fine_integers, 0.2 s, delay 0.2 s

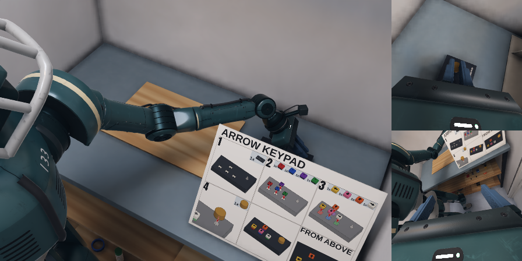R 343 -205 1179, -5 83 -55, 92 -17 -35, 110. L 574 598 859, 70 0 -71, 0 -100 -1, 13. Base. Camera 490 -307 1852, -19 65 -73, 95 30 2
34341,-20455,117899,-18245,-12604,-6153,11000,57425,59830,85861,-28996,93,-11887,1282,0,0,0

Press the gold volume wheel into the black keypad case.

34367,-20438,117934,-18245,-12603,-6151,11000,57308,59598,85599,-29069,122,-11629,3570,-12,-17,0
